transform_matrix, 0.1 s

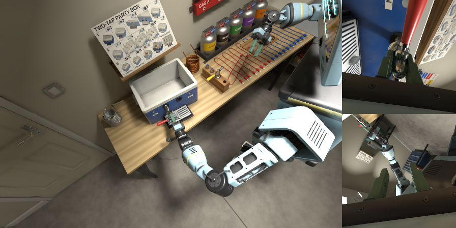R 366 -185 341, -11 89 -44, -63 -40 -66, 42. L 568 384 160, 90 -43 1, -2 -4 100, 23. Base. Camera 151 642 1079, 41 -26 -87, -74 -65 -16
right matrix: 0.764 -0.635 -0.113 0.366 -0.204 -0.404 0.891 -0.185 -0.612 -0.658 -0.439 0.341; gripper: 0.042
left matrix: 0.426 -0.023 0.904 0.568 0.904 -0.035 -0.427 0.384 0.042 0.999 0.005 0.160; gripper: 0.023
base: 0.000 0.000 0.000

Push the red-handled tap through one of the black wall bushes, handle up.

right matrix: 0.765 -0.635 -0.113 0.366 -0.204 -0.404 0.891 -0.186 -0.611 -0.659 -0.439 0.341
left matrix: 0.413 -0.110 0.904 0.575 0.875 -0.226 -0.428 0.381 0.251 0.968 0.003 0.161; gripper: 0.000
